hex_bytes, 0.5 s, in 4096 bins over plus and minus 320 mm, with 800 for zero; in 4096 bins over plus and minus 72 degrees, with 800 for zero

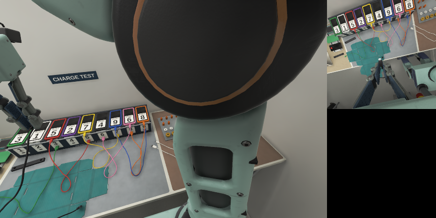R -325 227 220, -9 100 4, 96 8 25, 11. Base. Camera 698, 0 65 76, 100 0 0

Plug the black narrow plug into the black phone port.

94893FB9F7937B4800FF2800800800
